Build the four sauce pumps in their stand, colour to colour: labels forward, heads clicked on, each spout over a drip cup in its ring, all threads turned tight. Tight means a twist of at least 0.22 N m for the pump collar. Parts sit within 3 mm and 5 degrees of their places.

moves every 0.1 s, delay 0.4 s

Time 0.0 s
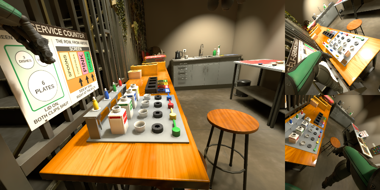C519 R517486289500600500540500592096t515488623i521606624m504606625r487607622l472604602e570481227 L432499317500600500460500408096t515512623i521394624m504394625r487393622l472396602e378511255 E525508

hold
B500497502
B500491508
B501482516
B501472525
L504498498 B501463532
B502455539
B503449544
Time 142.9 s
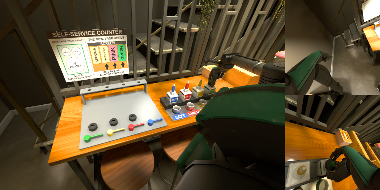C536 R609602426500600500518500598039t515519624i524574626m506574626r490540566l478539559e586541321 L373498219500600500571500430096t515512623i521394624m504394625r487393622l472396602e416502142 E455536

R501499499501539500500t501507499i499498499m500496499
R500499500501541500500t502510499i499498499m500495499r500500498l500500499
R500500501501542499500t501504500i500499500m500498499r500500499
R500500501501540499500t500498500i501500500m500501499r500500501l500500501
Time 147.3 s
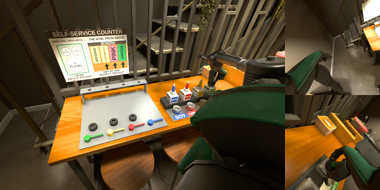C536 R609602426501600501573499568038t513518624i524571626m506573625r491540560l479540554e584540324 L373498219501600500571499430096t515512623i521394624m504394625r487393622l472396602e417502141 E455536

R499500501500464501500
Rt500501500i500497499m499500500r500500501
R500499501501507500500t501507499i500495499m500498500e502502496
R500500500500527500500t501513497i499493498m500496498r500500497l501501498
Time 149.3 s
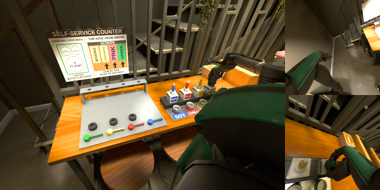C536 R609602426500600500512500599037t515519625i524571626m506572626r490540566l478539559e587541321 L373497219501600500571500430096t515512623i521394624m504394625r487393622l472396602e416502142 E455536

R500499501501541499500t502513498i499493499r500500498
R500500501501542499500t501505499i500497499m500498499r500500501l500500501
R500500501500540499500t500499500i500501500m500501500r500500502
R500499500500515500500t500498500m500501500
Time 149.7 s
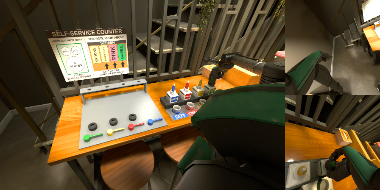C536 R609602426499600500539500592035t514520624i524570626m506571625r490540564l479539558e587540321 L373497219500600500571500430096t515512623i521394624m504394625r487393622l472396602e416502142 E455536

R499499500500482500500t501498500i500502500m500502500l500500501
R501500498499464500500t501498500i500503500m500502500
R501499498499460500500t500496500i500505500m500505500
R501499499500460501500t501504500i499496500m500497500r500500501l500500501e509504490 Le500500499
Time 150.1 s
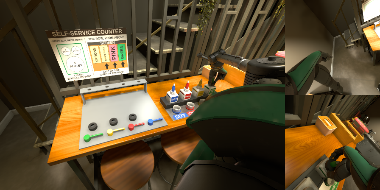C536 R609602427500600501582499558037t513519624i524571626m507572625r490540564l479539558e581540326 L373497219500600500571500430096t515512623i521394624m504394625r487393622l472396602e417502142 E455536

R500500500500462501500t501506500i499494500m500495500
R498501501500464501500i500493500
Rt501500500i500498500m500495500
R500500501500507500500t501505499i500495499m500498499
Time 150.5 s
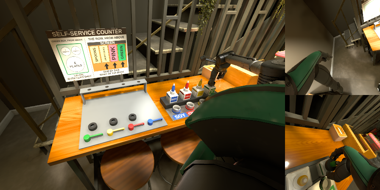C536 R609602426500600500538500593043t514517624i524574626m507575625r490540565l478539559e587540321 L373498219500600500571500430096t515512623i521394624m504394625r487393622l472396602e416502142 E455536

R500500500500527500500t501512498i499494498m500497498r500500497l501500498
R500499500501537499500t502518497i499492498m500495498
R500499500501540499500r500500497l501501497
R500499501501541499500t501509499i499495499m500496499r500500499l500500499
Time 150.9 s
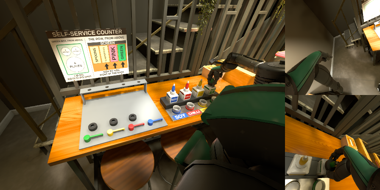C536 R609602426500600500509500600037t515518625i524570626m507570626r490540566l478539559e586541322 L373498219501600500571500430096t515512623i521394624m504394625r487393622l472396602e416502142 E455536

R500500501501542499500t500501500i500499500m500499500r500500501l500500501
R500499501501530499500t500498500i500501500m500501500r500500502
R500499500500498500500t501498500
R500500499499471500500t501498500i500502500m500502500l500500501
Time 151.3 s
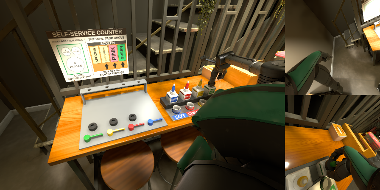C536 R609602426500600500559500581035t514520624i524570626m507571625r490540563l479540557e586540322 L373498219500600500571500430096t515512623i521394624m504394625r487393622l472396602e416502142 E455536

R501500499499461500500t500497500i500503500m500503500
R500499499500459501500t500496500i500504500m500504500
R500499500500461501500t501507500i499493500m499495500r500500502l500500501
R500500500500463500500t502507500i499493500m499495500
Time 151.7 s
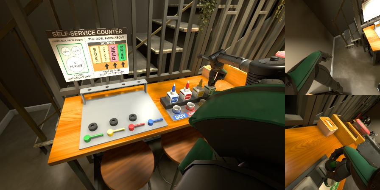C536 R609602426500600500568499573039t514517624i524572626m507573625r490540564l479539558e585540323 L373498219501600500571499430096t515512623i521394624m504394625r487393622l472396602e417502142 E455536

R499500501500469500500t501507500i500496500m500495500r500500501
R499500501500494500500t501501500i500500499m500495500
R499499500500519500500t500502500i500497499m500499500
R500499500501533500500t501508499i499493499m500498499r500500499e507500493 Le500500499
